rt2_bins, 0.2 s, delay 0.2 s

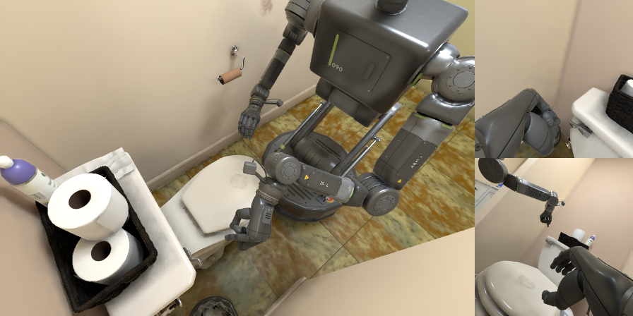R 273 -215 541, 64 40 -66, 58 31 75, 45, tips 15 16 125, 21 77 126, 4 77 125, -12 78 122, -28 80 109. L 654 81 738, 63 -34 -70, -52 -85 -5, 0, tips 21 -44 80, 18 -45 124, 6 -44 75, -10 -41 67, -22 -38 59. Camera 748 189 1350, -37 -37 -85, -74 68 3

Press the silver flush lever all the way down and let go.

0 128 128 128 128 128 128 135 128 128 128 128 128 128 128 128 128 128 128 128 128 128 128 128 128 127 128 128 128 255 128 128 128 128 128 128 128 128 128 128 128 128 128 128 128
